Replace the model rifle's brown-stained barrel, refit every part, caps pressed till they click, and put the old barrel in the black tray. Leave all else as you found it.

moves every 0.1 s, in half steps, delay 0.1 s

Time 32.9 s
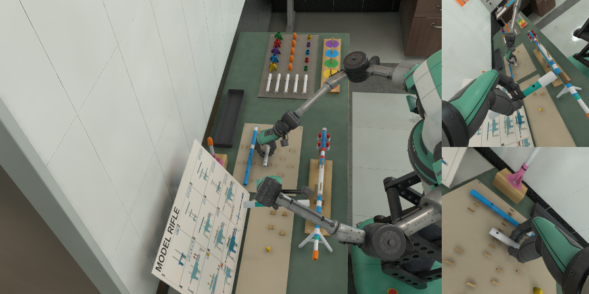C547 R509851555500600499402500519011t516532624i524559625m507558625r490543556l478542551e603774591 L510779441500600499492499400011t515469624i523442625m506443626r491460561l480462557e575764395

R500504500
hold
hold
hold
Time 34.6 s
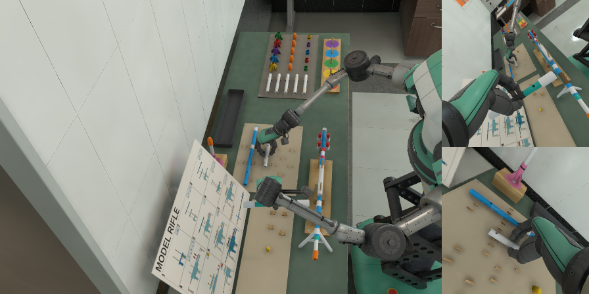C547 R509848555500600498402501519018t516528624i524562625m507561625r490543556l478542551e604773592 L509779441500600499492499400011t515469624i523442625m506443626r491460561l480462557e575764395

R541424432t499495500r500499505l501498505e500468508
R545426422r500499503l500499503
R548428419502502499500r500500502l500500502
R548426417r500500502l500500502
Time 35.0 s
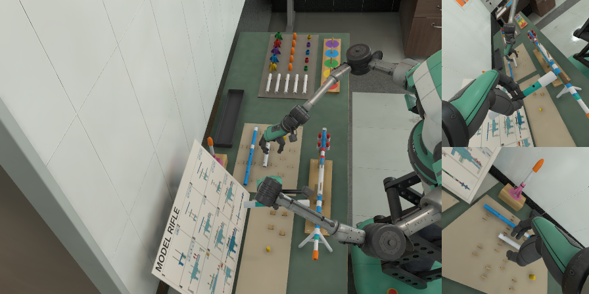C547 R517834543500600498402500519035t515522624i524571625m507572625r490541562l479539556e604767594 L510779441500600499492499400011t515469624i523442625m506443626r491460561l480462557e575764395

R551428415r500500502
R550428417r500500502l500500502
R550426417500502500500r500500502
R549426415l501500502
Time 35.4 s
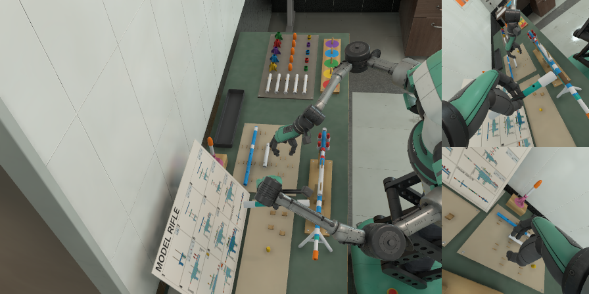C547 R527819527500600499402500520036t515521624i524572625m507572625r490541564l478539558e601763592 L510779441500600499492499400011t515469624i523442625m506443626r491460561l480462557e575764395

R549428415r500499501
R551428415500500498500r500499501
R551428415
R551432415
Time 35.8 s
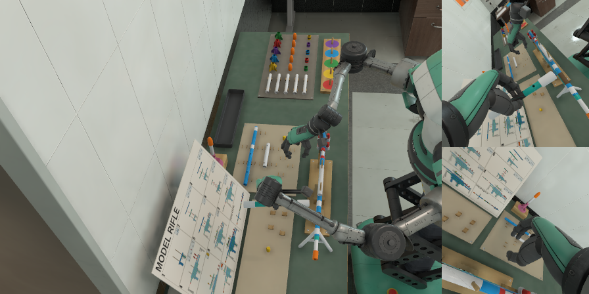C547 R537805511499600500402499521036t515521624i524572625m507572625r490540566l479539560e595758585 L510779441500600499492499400011t515469624i523442625m506443626r491460561l480462557e575764395

R552446420502502499500
R550462430
R538478445
R528494459
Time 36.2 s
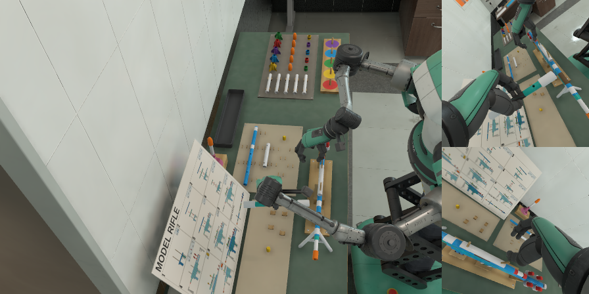C547 R547794495499600501402499522036t515521624i524572625m507572625r490540566l479539560e587752573 L510779441500600499492499400011t515469624i523442625m506443626r491460561l480462557e575764395

R525518465
R527542465
R518554476
R509554490
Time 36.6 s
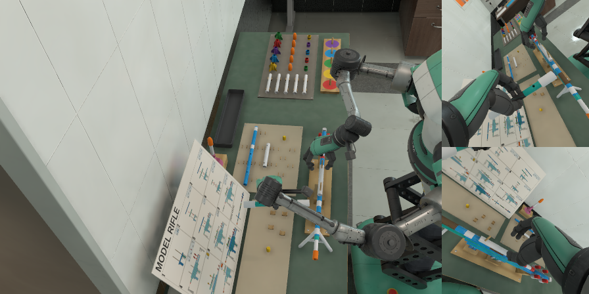C547 R552797487500600501402499522036t515521624i524572625m507572625r490540566l479539560e584752566 L510779441500600499492499400011t515469624i523442625m506443626r491460561l480462557e575764395

R500538500
R500520502
R500506502
hold
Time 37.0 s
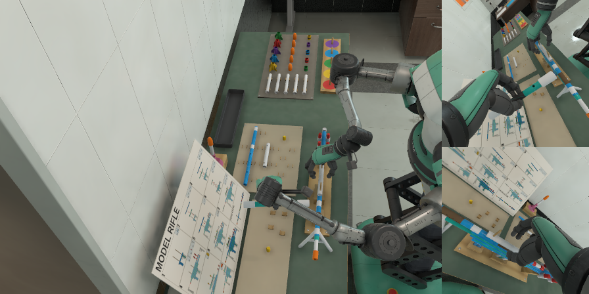C547 R553805486500600501402500522036t515521624i524572625m507572625r490540566l479539560e583756565 L510779441500600499492499400011t515469624i523442625m506443626r491460561l480462557e575764395

hold
hold
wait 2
R500512500t500503500i500497500m500497500
R500522500t500505500i500495500m500495500
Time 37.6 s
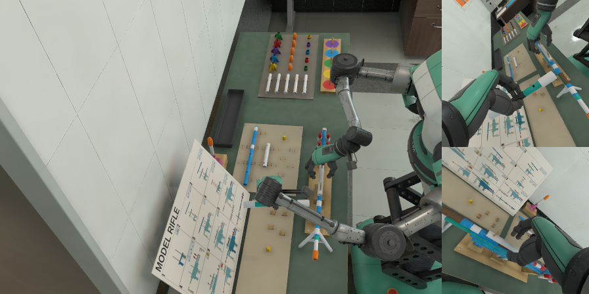C547 R553805486500600501402500522036t515521624i524572625m507572625r490540566l479539560e583756565 L510779441500600499492499400011t515469624i523442625m506443626r491460561l480462557e575764395

R500526500498500500500
R500522500t500504500i500495500m500495500
R500516500t500504500i500495500m500495500
R500508500i500495500m500495500
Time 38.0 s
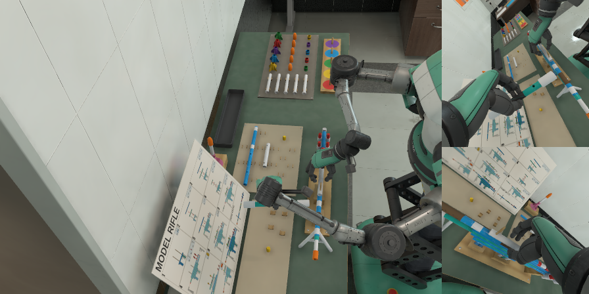C547 R553810486500600500402500522024t515527624i524565625m507566625r490540566l479539560e583758566 L510779441500600499492499400011t515469624i523442625m506443626r491460561l480462557e575764395

R500502500t500504500i499495500m500495500
Rt500504500i499495500m500495500
Rt500504500i500495500m500495500
Rt500499500i500495500m500495500
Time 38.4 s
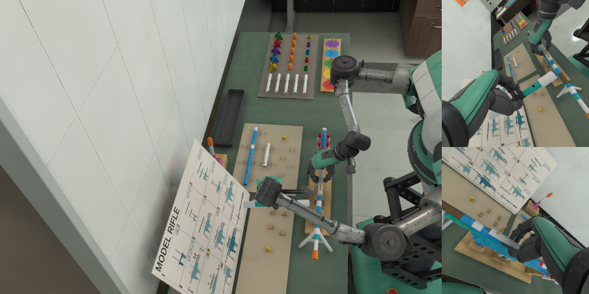C547 R553811486500600500402500522014t515531624i523560626m507560625r490540566l479539560e583758566 L510779441500600499492499400011t515469624i523442625m506443626r491460561l480462557e575764395

Rt500503499i500499499m499499499
Rt501508498i499498499m499499499r500500498l500500499
Rt501514496i499497498m499498498r500500497l500500497
Ri499495498m500496498
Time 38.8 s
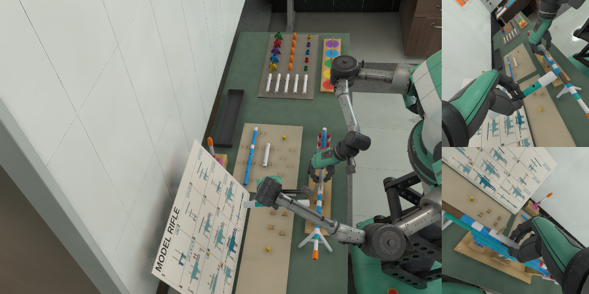C547 R553811486500600500402500522012t515531624i524559625m506559625r490540565l479539559e583758566 L510779441500600499492499400011t515469624i523442625m506443626r491460561l480462557e575764395

Rt501511497i499494498m500494498r500500497l501500497
Ri499493498r500500497
Rr500500497l501501498
R500490500r500500497l500500498
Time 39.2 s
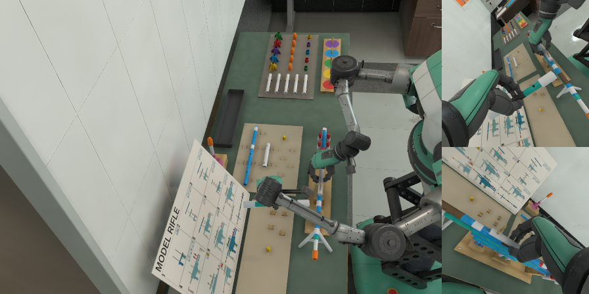C547 R553811486500600500402500522011t515532624i524558625m506559625r490540561l479539556e583758566 L510779441500600499492499400011t515469624i523442625m506443626r491460561l480462557e575764395

R500470500
R502452500i499494498r500501497l500500498
R502440500
R502440500
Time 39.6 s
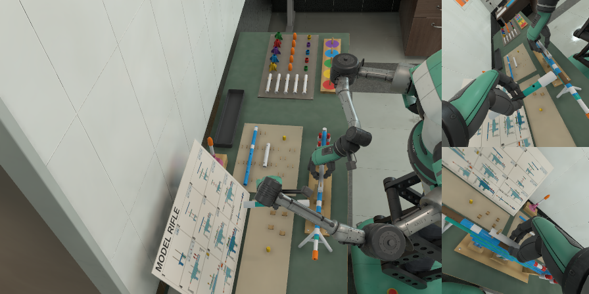C547 R553805486500600500402500522011t515532624i524558625m506559625r491540558l479539553e584756566 L510779441500600499492499400011t515469624i523442625m506443626r491460561l480462557e575764395

R500448500r499501499l500501499
R500462500
R500478500
R500490500r500501499l500501499
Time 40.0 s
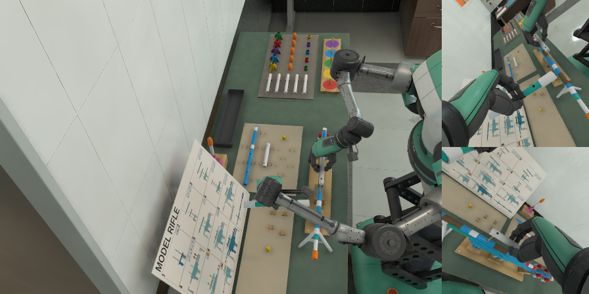C547 R553795486500600500402500522011t515532624i524558625m506559625r490541557l479540552e584751566 L510779441500600499492499400011t515469624i523442625m506443626r491460561l480462557e575764395

R500496500
hold
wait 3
R489504522
R475510545500500498500
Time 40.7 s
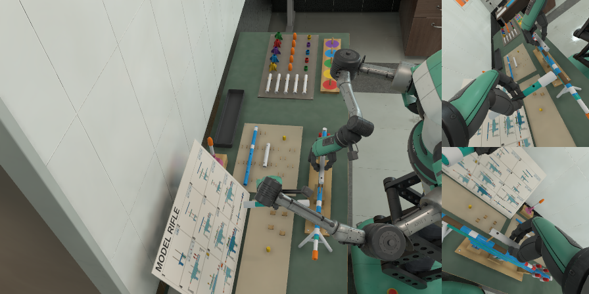C547 R553794486500600500402500522011t515532624i524558625m506559625r490542556l478541551e584751566 L510779441500600499492499400011t515469624i523442625m506443626r491460561l480462557e575764395

R460522575501500496500
R450536589499500496500
R449554593499500496500
R453568587499500496500
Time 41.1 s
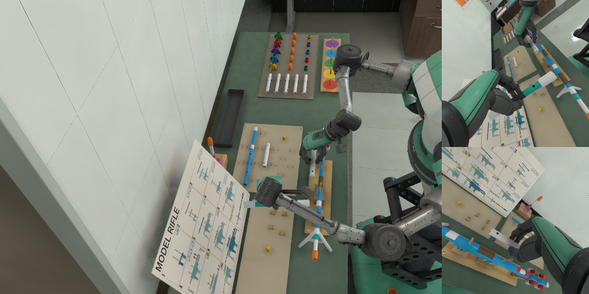C547 R546799499502600500402502522011t515532624i524558625m506559625r490542556l478541551e589753576 L510779441500600499492499400011t515469624i523442625m506443626r491460561l480462557e575764395

R456578580
R457582576500502498500
R460584575501500496500
R460586575499500496500
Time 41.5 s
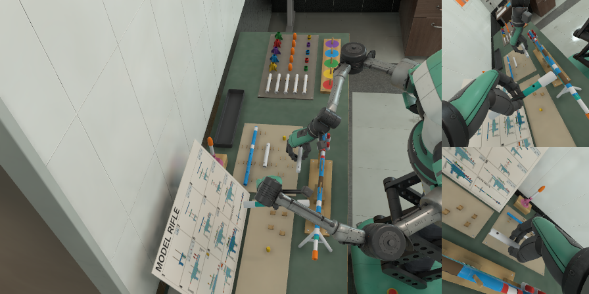C547 R537814515505600500403505522011t515532624i524558625m506559625r490542556l478541551e596760587 L510779441500600499492499400011t515469624i523442625m506443626r491460561l480462557e575764395

R459586577499500496500
R460586575
R463586571500500498500
R467588562499502498500
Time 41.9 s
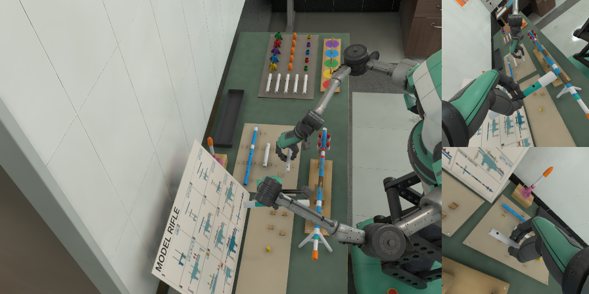C547 R528831530509600499403509522011t515532624i524558625m506559625r490542556l478541551e601767591 L510779441500600499492499400011t515469624i523442625m506443626r491460561l480462557e575764395

R478578542499500498500
R489562522500500500500
R497538505
R498520500
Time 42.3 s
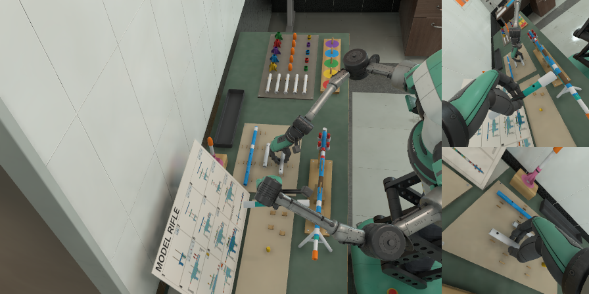C547 R523847540511599499403511522011t515532624i524558625m506559625r490542556l478541551e602772591 L510779441500600499492499400011t515469624i523442625m506443626r491460561l480462557e575764395

hold
hold
hold
hold
hold
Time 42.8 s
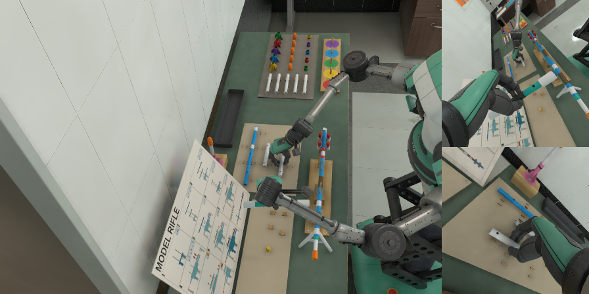C547 R523849540510599499403510522011t515532624i524558625m506559625r490542556l478541551e602773590 L510779441500600499492499400011t515469624i523442625m506443626r491460561l480462557e575764395

hold
R502508500498500500500
R502516500496498501500
R501518502
R502510500
R502504500
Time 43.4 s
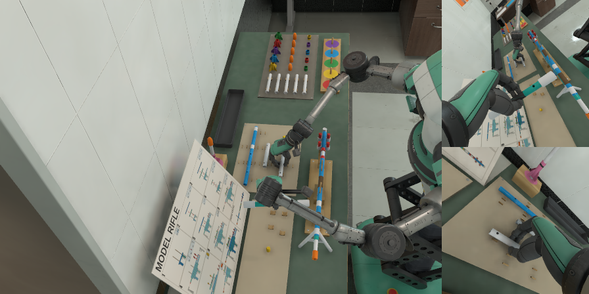C547 R523852540510599497403510521011t515532624i524558625m506559625r490542556l478541551e603774591 L510779441500600499492499400011t515469624i523442625m506443626r491460561l480462557e575764395

hold
R500502500
hold
hold
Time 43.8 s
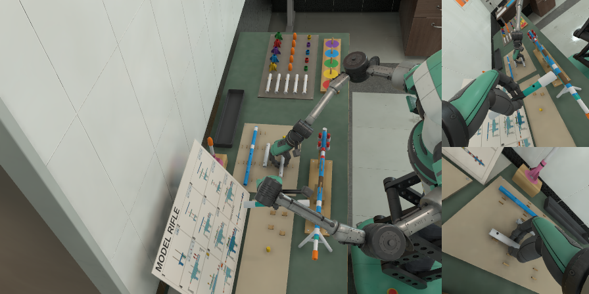C547 R523852540510599497403510521011t515532624i524558625m506558625r490542556l478541551e603775591 L510779441500600499492499400011t515469624i523442625m506443626r491460561l480462557e575764395

Rt500505499i499497499m500497499
R500504500t500501500i500501500m500501500
R502502500t500499500
R502498500t500499499i500502500m500502500
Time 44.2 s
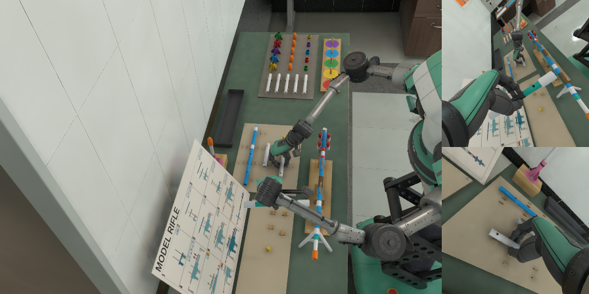C547 R523852540510599497403510521013t515530625i523558625m506558625r490542556l478541551e603775591 L510779441500600499492499400011t515469624i523442625m506443626r491460561l480462557e575764395

R500478500t500499499i500503500m500503500
R501454494t500498500i500503500m500503500
R508430475t500492500i500510500m500510500r500500503l500500502
R520418451500500502500t500492500i500511500m500511500r500499504l500499503e490466498
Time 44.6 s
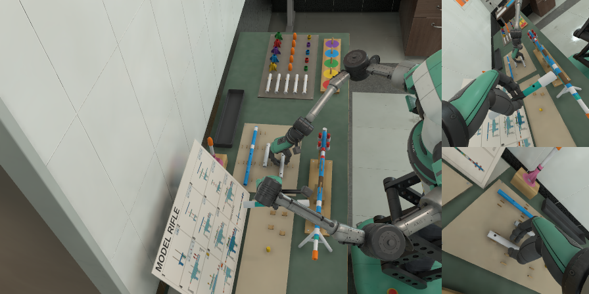C547 R524847539510599497403510521019t515528624i524562625m506562625r490542556l478541551e603773591 L509779441500600499492499400011t515469624i523442625m506443626r491460561l480462557e575764395

R526416434501500502500r500497505l501498506
R530418425501500502500r500499505
R531420421501500502500r500500504l500500503
R531418423501502504500r500501503l500500502
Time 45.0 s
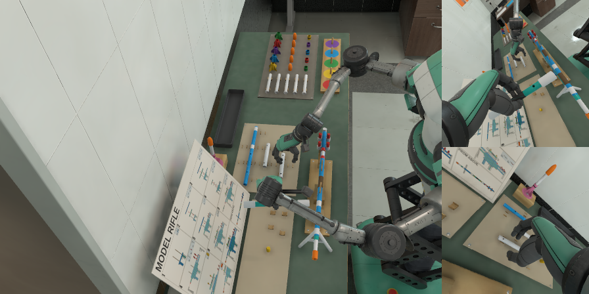C547 R529830526508600498403508521036t515521624i524572625m506572625r490540563l479539557e601767590 L510779441500600499492499400011t515469624i523442625m506443626r491460561l480462557e575764395

R531418423r500500502l500500502
R531420421501500502500r500500502
R531420421501500502500
R531420421501500502500
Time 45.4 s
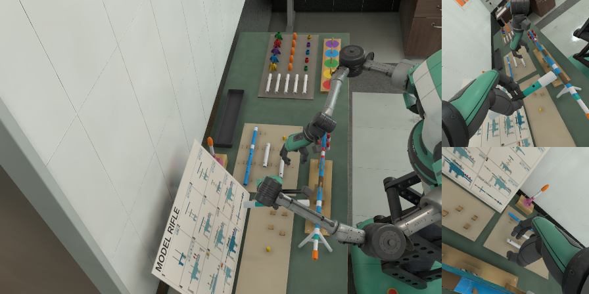C547 R535814511505600499403505522036t514521624i524572625m506573625r490540565l478539559e595762584 L510779441500600499492499400011t515469624i523442625m506443626r491460561l480462557e575764395

R533420421501500502500
R533422421501500502500
R536432416501500502500
R540448409501500502500
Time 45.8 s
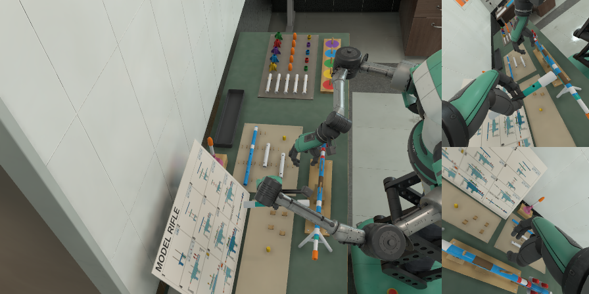C547 R541798495502600500403502522036t514521624i524572625m506573625r490541566l478540559e587755574 L510779441500600499492499400011t515469624i523442625m506443626r491460561l480462557e575764395

R543474407501500502500
R539498413
R529536439500500502500
R516564467
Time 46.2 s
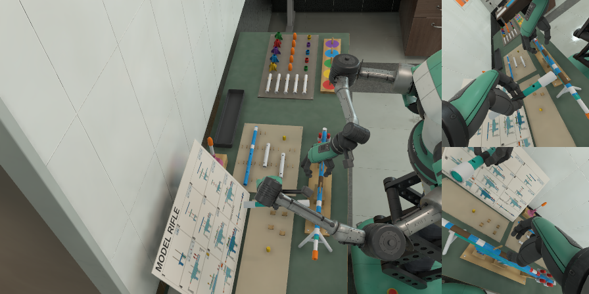C547 R549794477501600501403500522036t515521624i524572625m506573625r490541566l478540559e581750558 L510779441500600499492499400011t515469624i523442625m506443626r491460561l480462557e575764395

R507572489
R502558499
R500536500
R500518500
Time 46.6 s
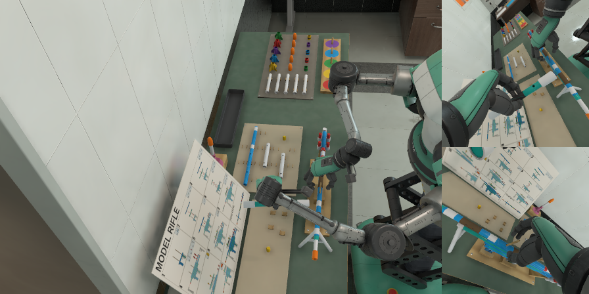C547 R551807475500600501403500522036t515521624i524572625m506573625r490541566l478540559e580755554 L510779441500600499492499400011t515469624i523442625m506443626r491460561l480462557e575764395

R500506500
hold
hold
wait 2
R500512500t500504500i500496500m500495500
